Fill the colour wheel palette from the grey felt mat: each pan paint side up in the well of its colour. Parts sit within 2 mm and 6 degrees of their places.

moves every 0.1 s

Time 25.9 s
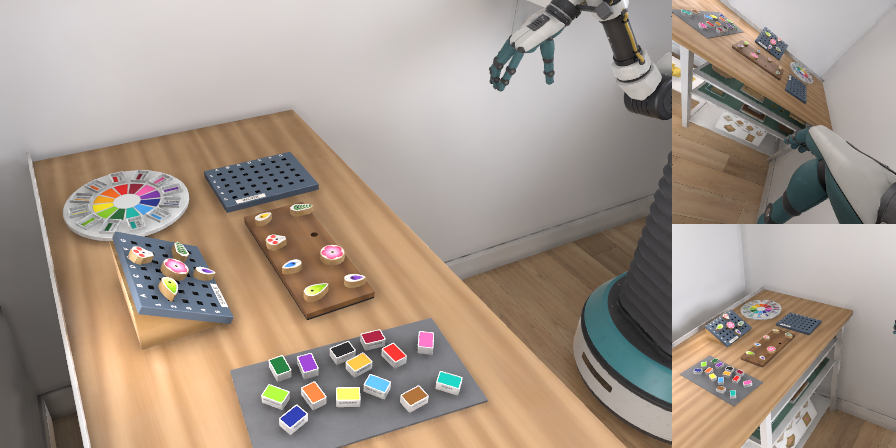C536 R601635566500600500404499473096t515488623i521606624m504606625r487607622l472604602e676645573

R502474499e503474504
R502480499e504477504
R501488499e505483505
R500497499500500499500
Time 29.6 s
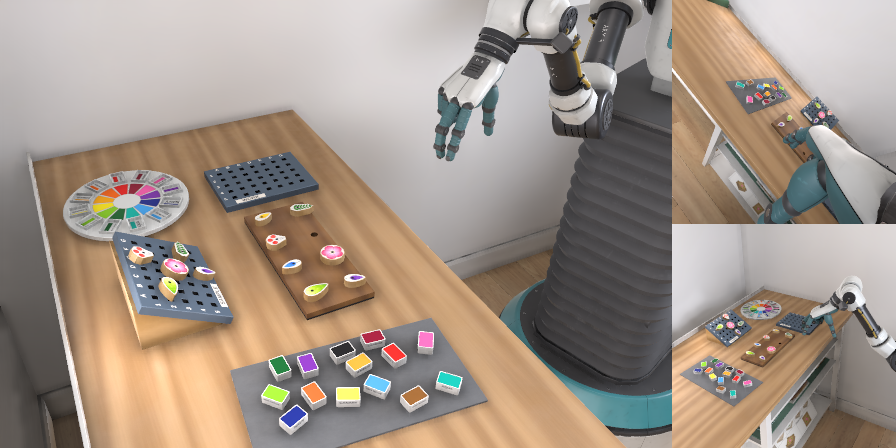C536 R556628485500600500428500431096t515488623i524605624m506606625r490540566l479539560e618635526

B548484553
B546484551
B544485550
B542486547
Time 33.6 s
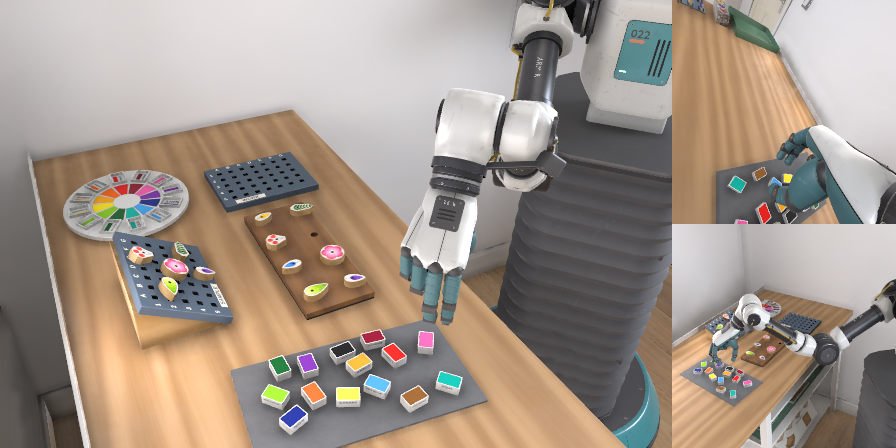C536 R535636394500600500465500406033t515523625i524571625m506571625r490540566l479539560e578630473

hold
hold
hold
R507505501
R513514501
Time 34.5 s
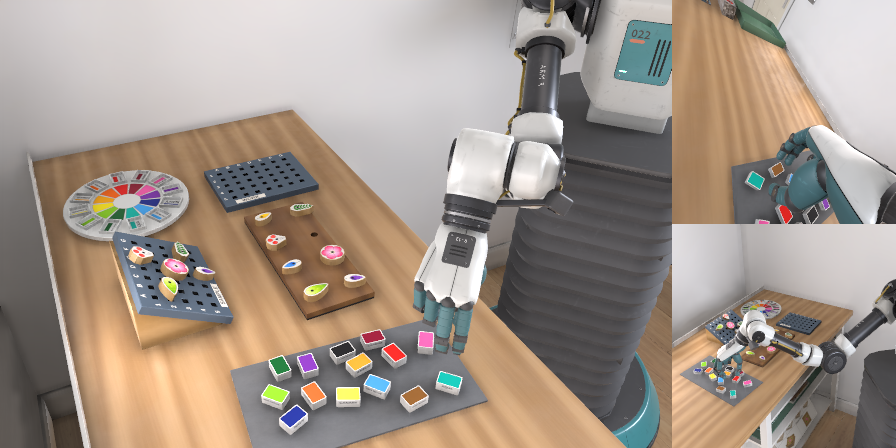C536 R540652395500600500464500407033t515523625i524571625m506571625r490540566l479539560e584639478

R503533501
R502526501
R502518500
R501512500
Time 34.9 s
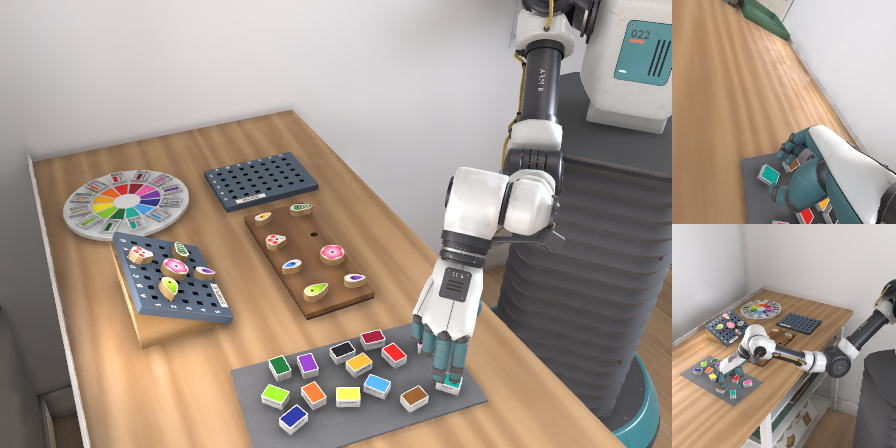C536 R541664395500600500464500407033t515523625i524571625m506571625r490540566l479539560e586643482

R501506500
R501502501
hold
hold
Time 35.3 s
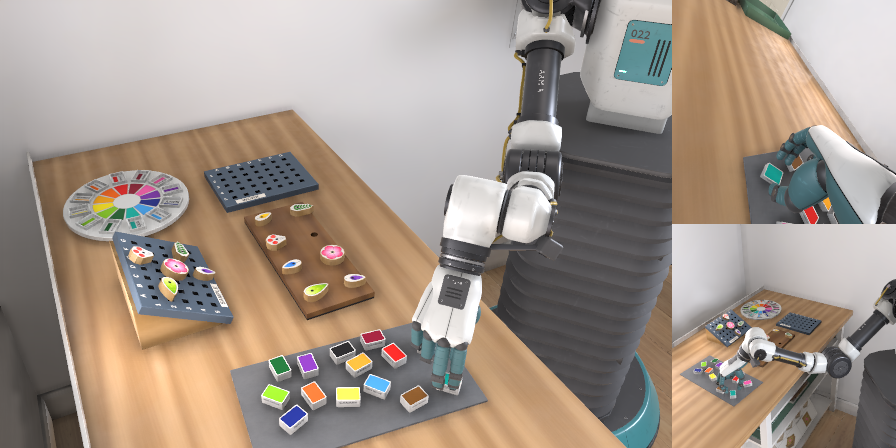C536 R541666395500600500464500407033t515523625i524571625m506571625r490540566l479539560e586644482

R501498500
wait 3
R501502501
R501506500
R501509500
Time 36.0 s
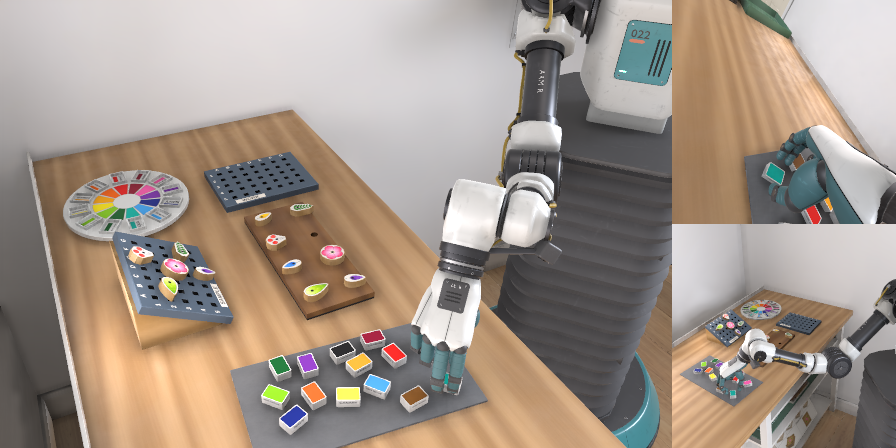C536 R541668394500600500464500407033t515523625i524571625m506571625r490540566l479539560e586644483

R501508501
R501506501
R502505501
hold
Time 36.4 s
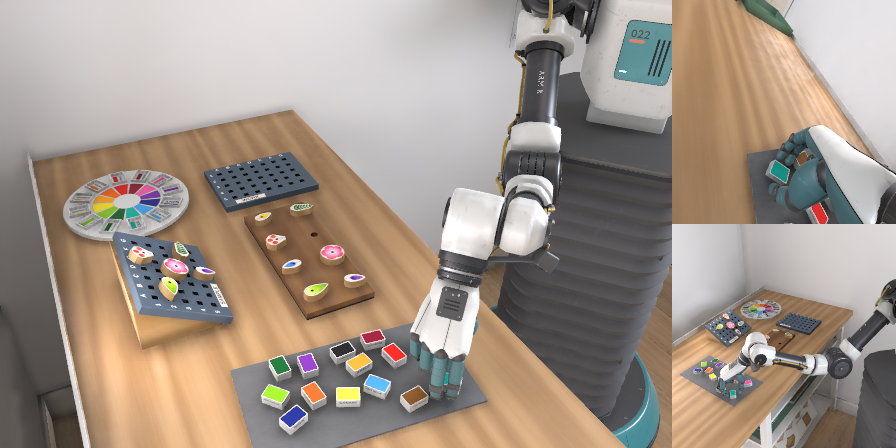C536 R541671395500600500464500407033t515523625i524571625m506571625r490540566l479539560e586645484

hold
R501498500
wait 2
Rt500506499i500496500m500496500
hold
Rt500506500i500496500m500496500
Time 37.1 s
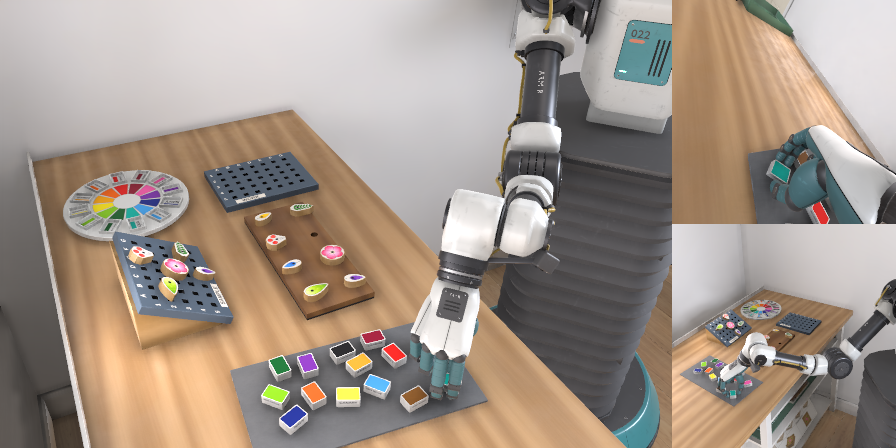C536 R541672395500600500464500407025t515527624i524567625m506568625r490540566l479539560e586645484

Ri500496500m500496500
Rt500503500i500496500m500496500
Rt500501500i500499500m501500500
Rt500508498i499497499m500498499r500500498l500500499
Rt501514496i499495498m500495498r500500497l500500497
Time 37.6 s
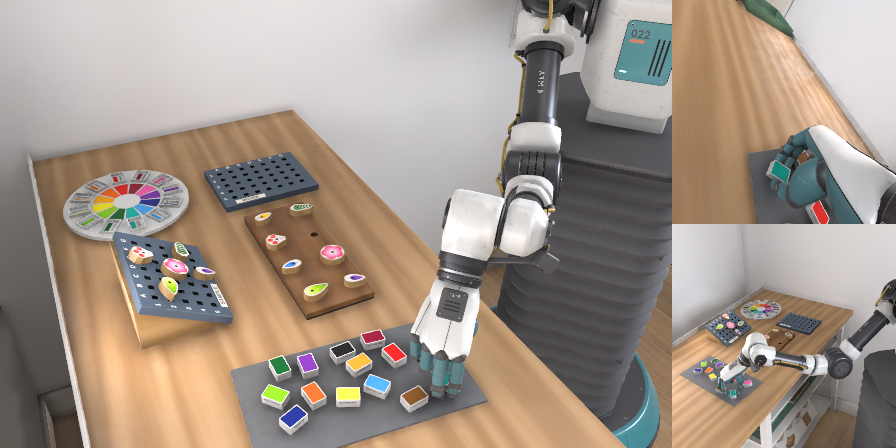C536 R541672395500600500464500407020t515530624i524565625m506565625r490540566l479539560e586645484

R501493500t501516495i499493498m500493498
R501483501i499492498m500493498r500500497l501500497
R499471501r500500497l501500497
R496461501500502500500t501513496m499493497
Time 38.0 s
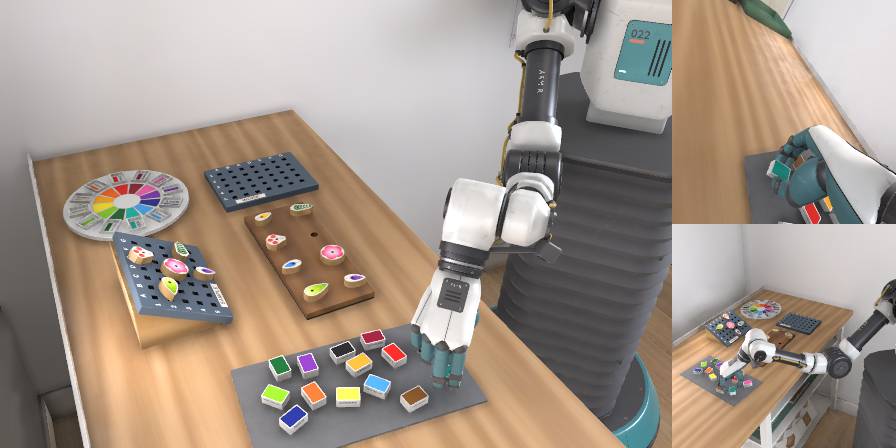C536 R541668395500600500464500407017t515532624i524564625m507565625r490540563l479539556e586644482

R486457503500503500500t501512496i499493498r500500497l500500498
R473460505500504500500r500500497l500500498
R461469507500505500500t501511497m500494498l500500498
R455476508500505500500i499494498m500495498r500501498l500501498
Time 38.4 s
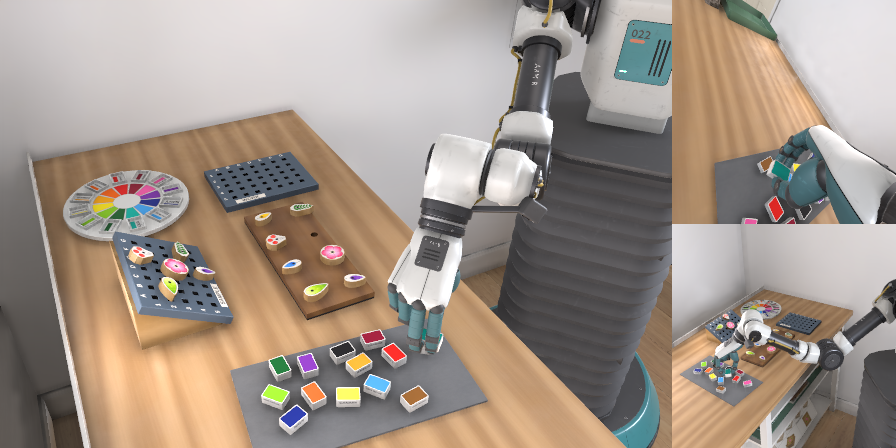C536 R530650396500600500459500409017t515532624i524564625m506564624r490540559l479539553e577637479

R453482509500505500500r500501498
R452486509500504500500
R452489508500504500500
R452491508500504501500r499501499l500501499
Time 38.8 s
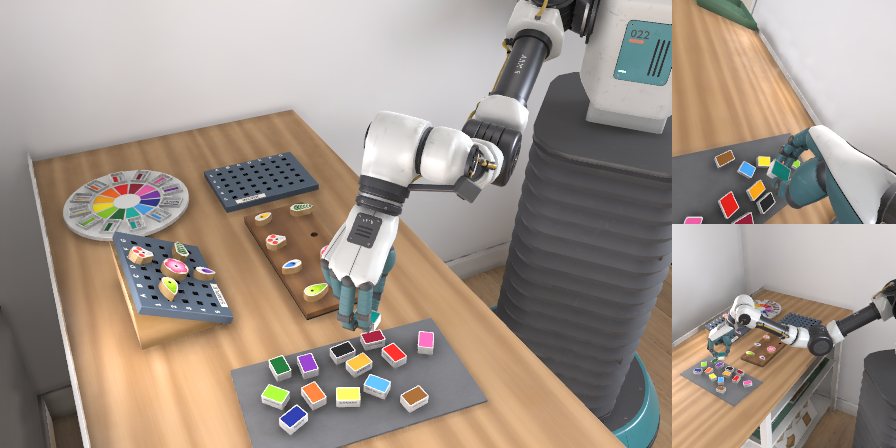C536 R509645399501600500453500412017t515531624i523564625m506564624r490540557l479540552e563628479

R456493508500503501500
R464495507
R473496506499501501500t501512496r500502499
R482497504
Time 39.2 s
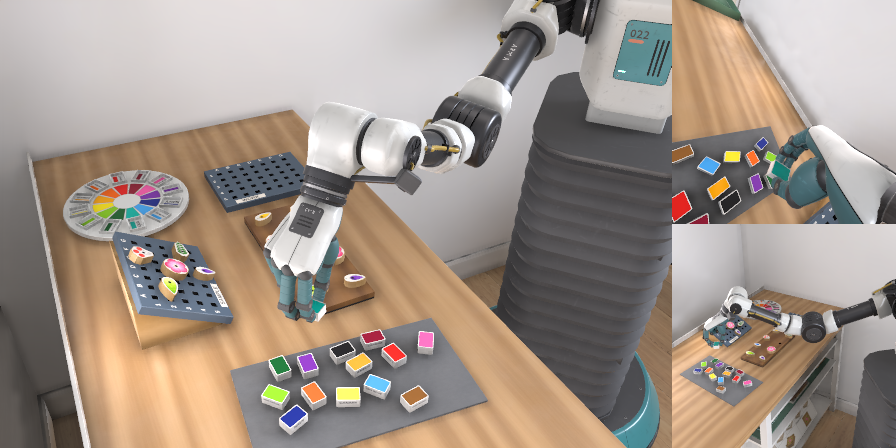C536 R494644401500600500451501413017t515531624i523564625m506564624r490541556l478541551e553620480

R491498503500501500500
R497498501
Rt501513496i499493498m500494498
hold
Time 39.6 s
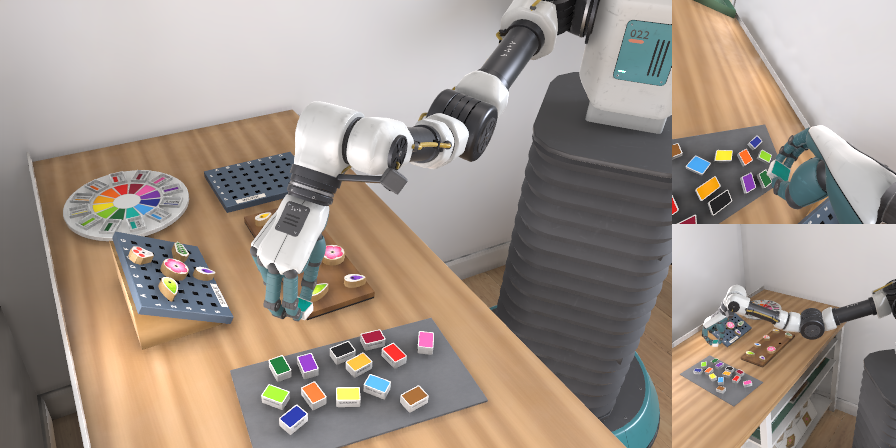C536 R489644402500600500450500414017t515532624i523564625m506564624r490543556l478541551e552618480

hold
B500500499
B502495492
B506487478
B509479462
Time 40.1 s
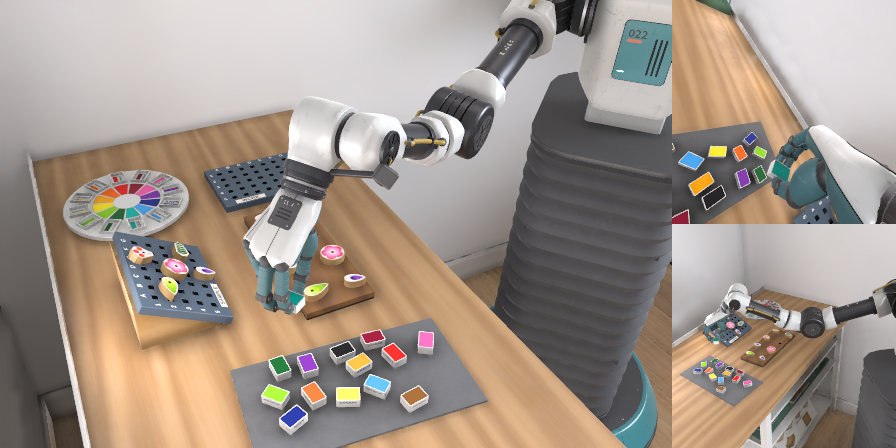C536 R484643406500600500447500415017t515532624i523564625m506564625r490543556l478541551e548618482

B512472448
B514466439
B516463434
B516462432
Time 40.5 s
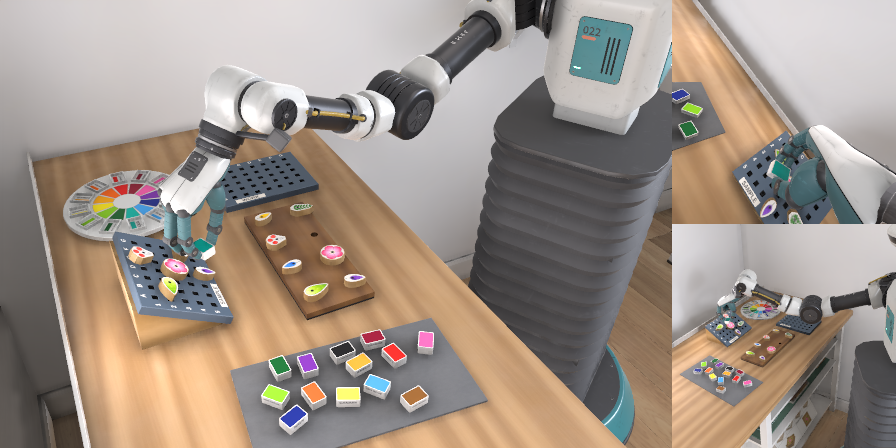C536 R452644432500600500435500424017t515532624i523564625m506564625r490543556l478541551e525618501

B515464435
B513468442
B510473451
B508480464
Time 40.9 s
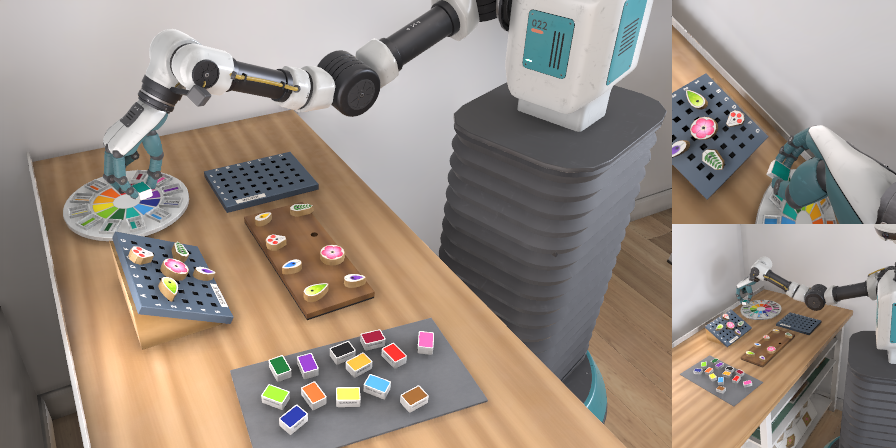C536 R418644475501600500420500439017t515532624i523564625m506564625r490543556l478541551e506618523

B505490480
hold
hold
hold
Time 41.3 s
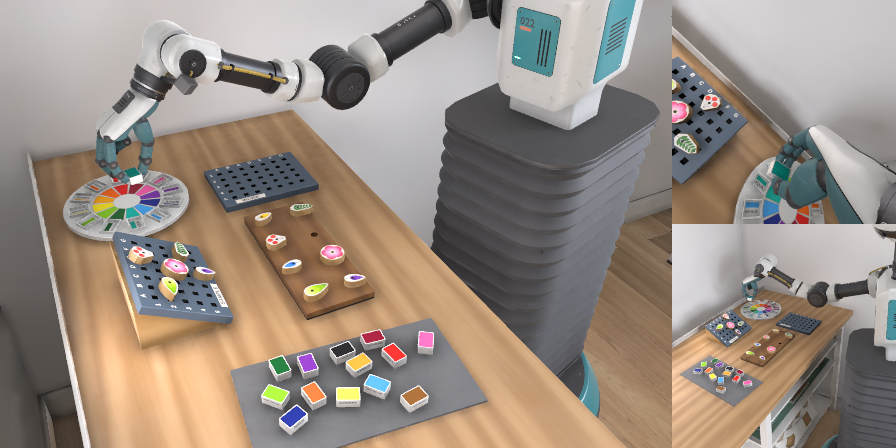C536 R414643482500600500418500442017t515532624i523564625m506564625r490543556l478541551e503618528

hold
hold
R500499502
hold
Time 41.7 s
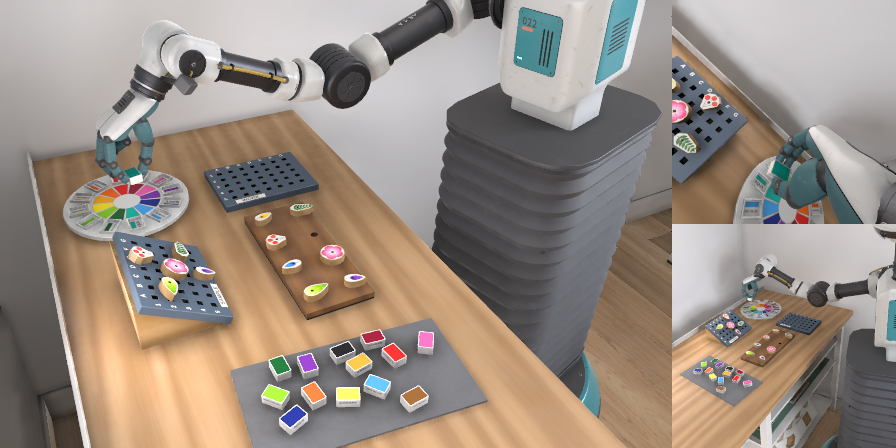C536 R413644483500600500418500442017t515532624i523564625m506564625r490543556l478541551e503618528

hold
hold
hold
R496504503500504500500
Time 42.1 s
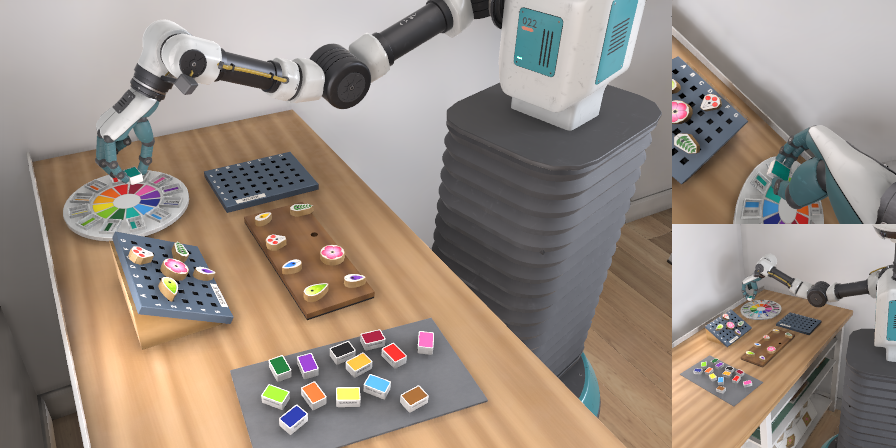C536 R414644483500600500418500442017t515532624i523564625m506564625r490543556l478541551e503618528

R491512506500508500500
R490525506500510501500
R493536504500510501500
R498538502500507500500
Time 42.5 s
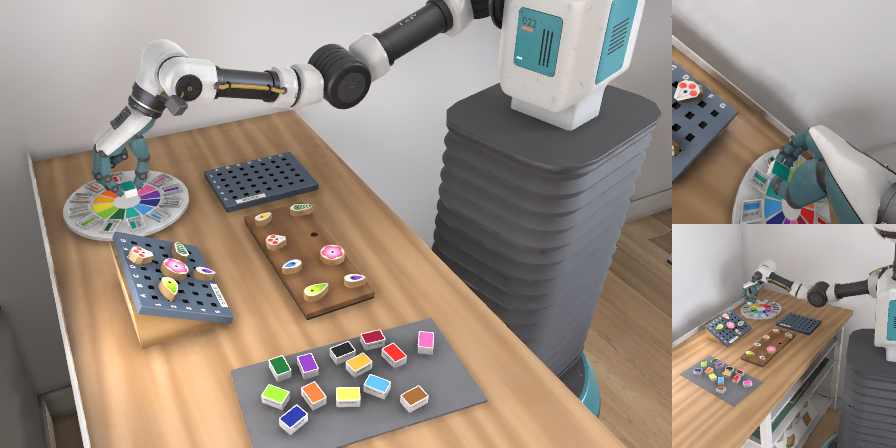C536 R410652485500600500412500452017t515532624i523564625m506564625r490543556l478541551e503618528

R500531501500504500500
R502522501500502501500
R502514501
R502506501
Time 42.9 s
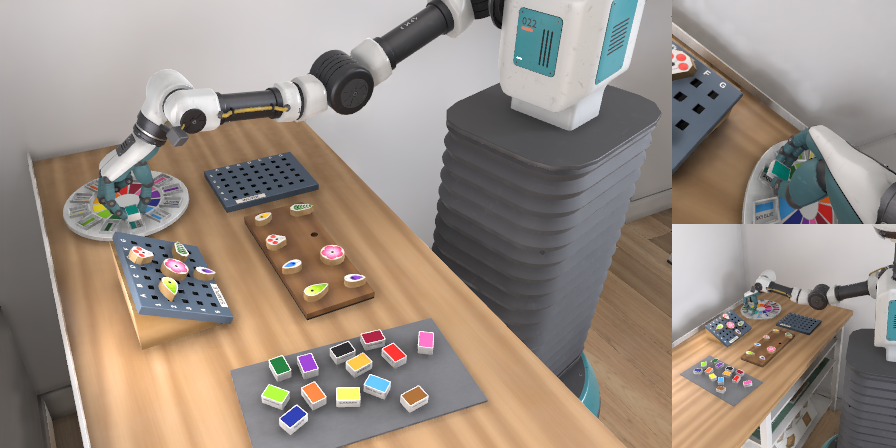C536 R409665485500600500410500457017t515532624i523564625m506564625r490543556l478541551e504621528

R502501500
R502499500
hold
Rm499493497
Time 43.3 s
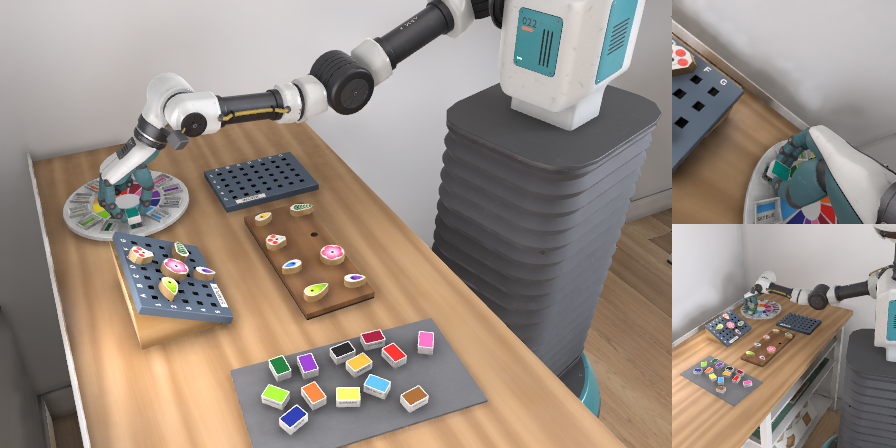C536 R409666485500600500410500457017t515532624i523564625m506564625r490543556l478541551e504621528

hold
hold
hold
Ri500493498
R502497501
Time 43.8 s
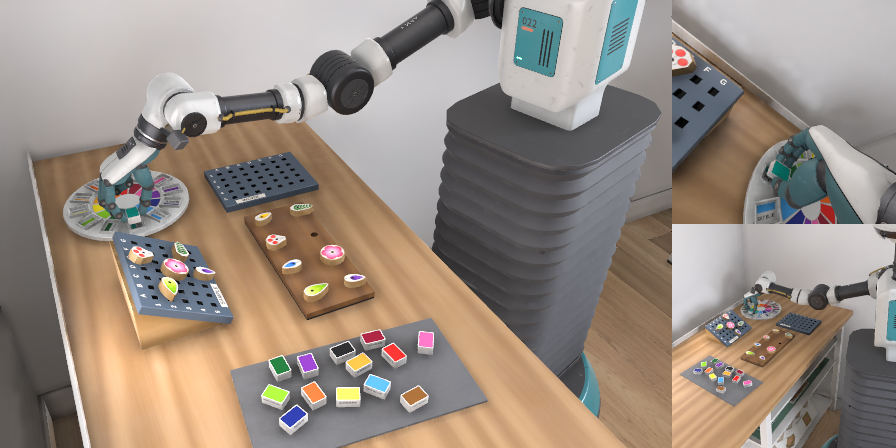C536 R409666485500600500410500457017t515531624i523564625m506564624r490543556l478541551e504621528

hold
hold
hold
R503500501
R504503501500499500500
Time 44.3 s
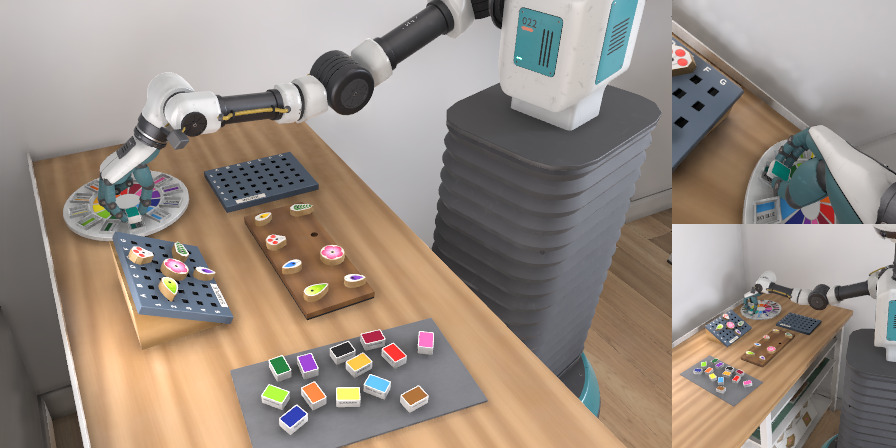C536 R409666485500600500410500457017t515531624i524564625m506564624r490543556l478541551e504621528

R504504501
R502502500
R502501500
hold
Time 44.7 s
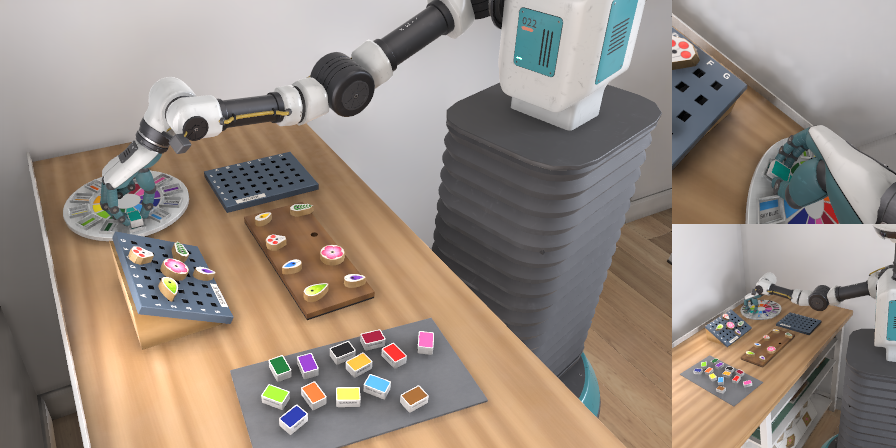C536 R409668486500600500410500456017t515531624i524564625m506564624r490543556l478541551e505622528

R502499500
hold
R502498500
hold
hold
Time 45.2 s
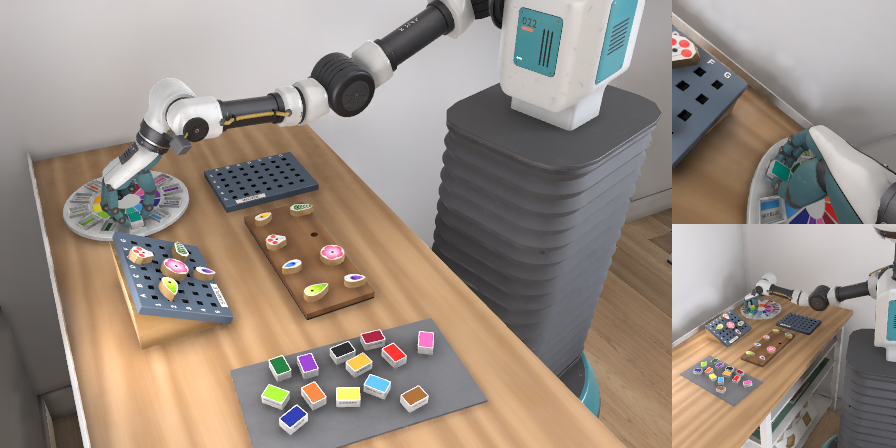C536 R409669485500600500410500456017t515531624i524564625m506564624r490543556l478541551e505622528

Rt501506499i499497499m500497499
Rt500501500i500499500m500499500
Rt500498500i500502500m500502500
Rt500497500i500504500m500504500
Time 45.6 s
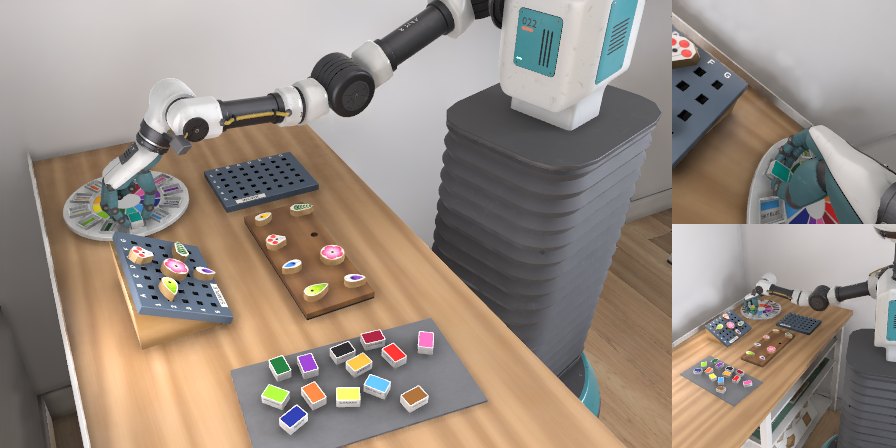C536 R409669485500600500410500456021t515529624i524565625m506565625r490543556l478541551e505622528

Ri500503500
Rt500498500
Rt500498500i500501500r500499502l501498503
Rt500498500r500498506l500498505
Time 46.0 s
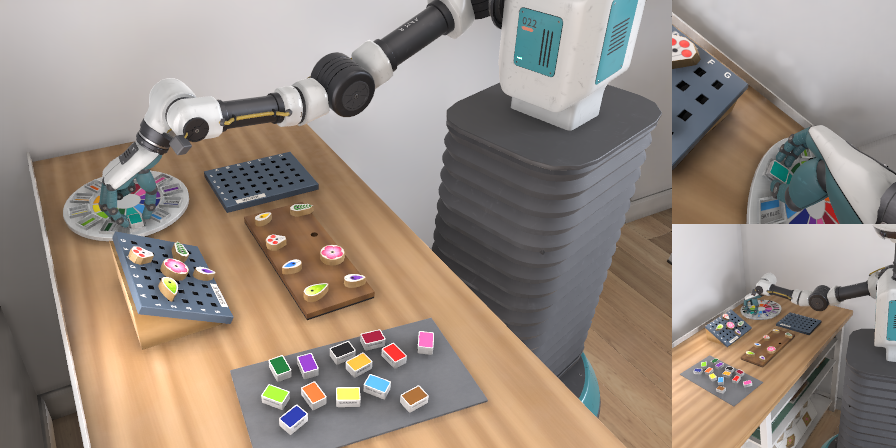C536 R409669485500600500410500456026t515527624i524567625m506568624r490542557l479540552e505622528

R502492500t500498500i500501500r500499505l500499504
R502482500m500501501r500499503l500500502
R503469500r500498503l501500502
R505458499500499500500r500498504
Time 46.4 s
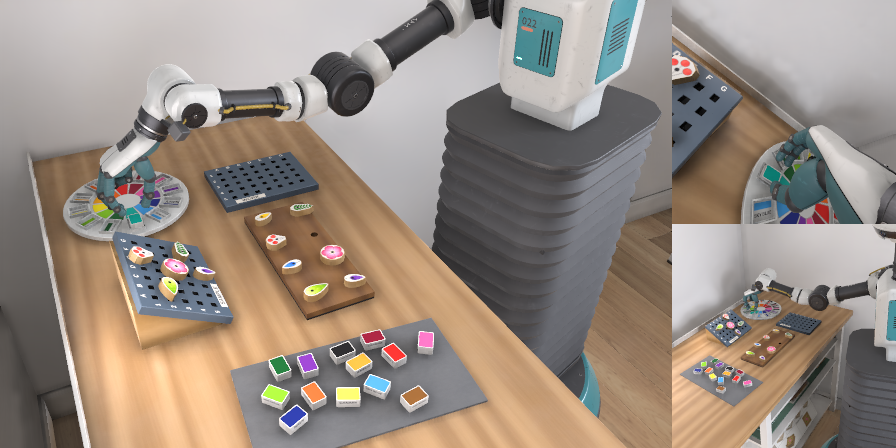C536 R410660485500600500410500456028t515526624i524568625m506569625r490540562l479539556e504622528

R513454495500497500500r500499503l500500502
R523457490500496500500r500500502l500500502
R531468487500496500500r500501501
R532479486500497500500r500501501l500500502
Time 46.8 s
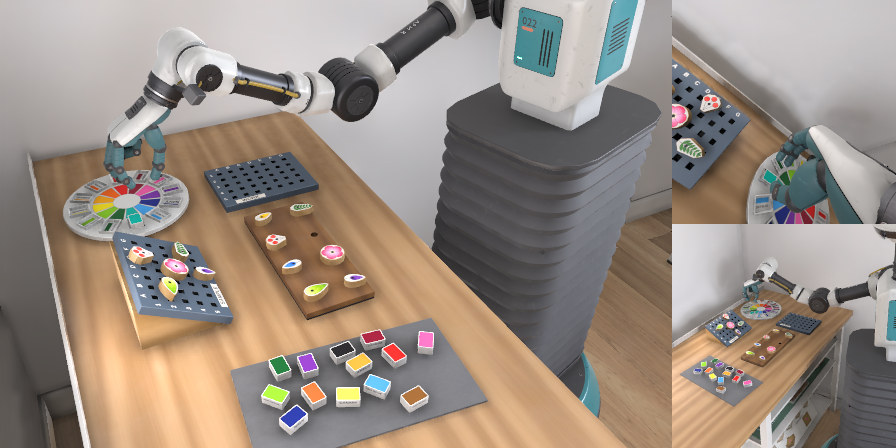C536 R419645481499600500413499451028t515525624i524568625m506569625r490540565l478539558e506624527

R528489487501498499500
R520494491
R512497495500499500500l501500500
R506498498
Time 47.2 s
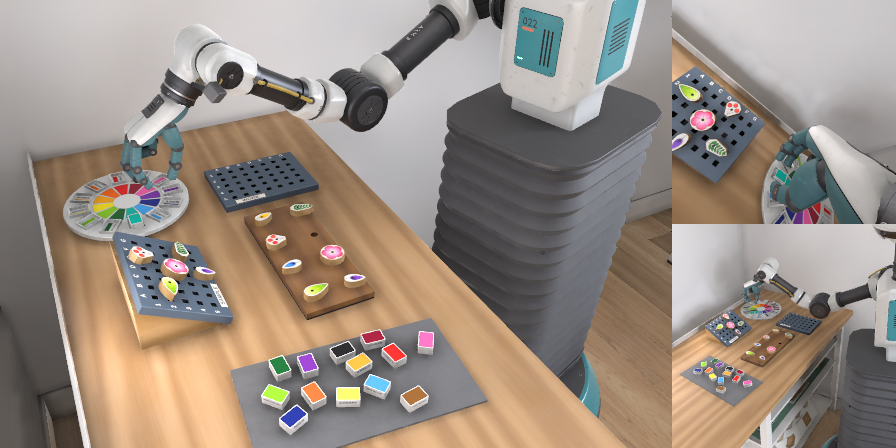C536 R426643478499600500414500450028t515525624i524568625m506569625r490540566l479539559e510628525

hold
hold
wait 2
R501499499
hold
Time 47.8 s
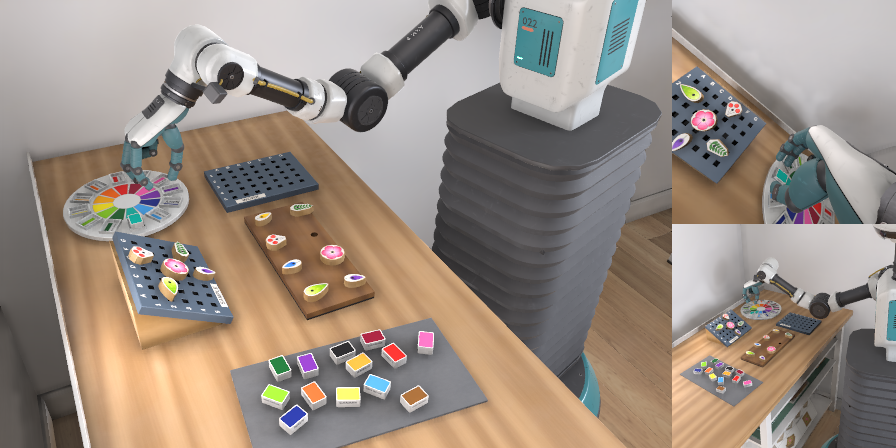C536 R426644478500600500414500450028t515525624i524568625m506569625r490540566l479539559e511628525

R501498499
hold
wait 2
B500500503
B501499513
